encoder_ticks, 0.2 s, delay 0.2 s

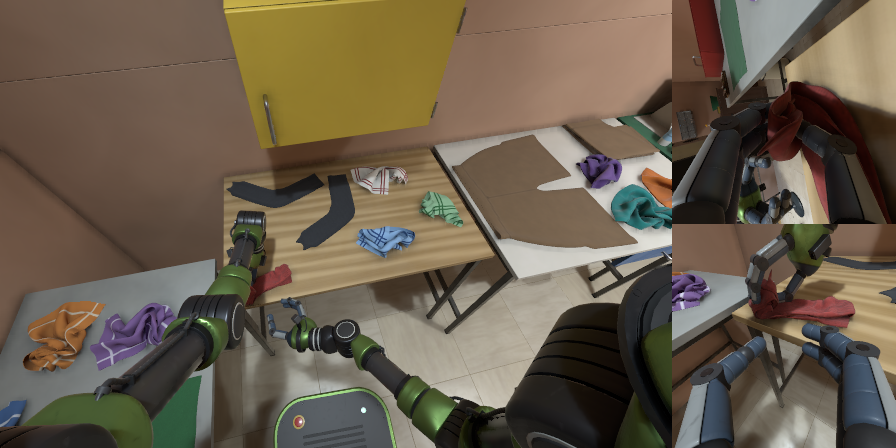R joints -35 -12 79 96 -44 -10, 418 115 815, 75 59 -29, 62 -79 0, 39, tips 0 -29 146, 12 28 147, -12 28 147. L joints -7 31 44 -6 -91 162, 489 223 815, -76 37 -54, 49 -23 -84, 0, tips 0 6 143, 12 -9 146, -12 -9 146. Torso joints 682. Base. Head -9 54. Camera 105 -11 1678, 57 -9 -82, -15 -99 0
1651,1912,2944,3140,1553,1940,39,0,-29,146,12,28,147,-12,28,147,1972,2399,2551,1982,1011,3888,0,0,6,143,12,-9,146,-12,-9,146,682,0,0,2048,1949,2668

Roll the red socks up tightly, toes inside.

1650,1912,2945,3140,1553,1940,39,0,-29,146,12,28,147,-12,28,147,1978,2355,2635,1993,1001,3877,0,0,-1,140,12,-1,143,-12,-1,143,682,0,0,2048,1949,2667
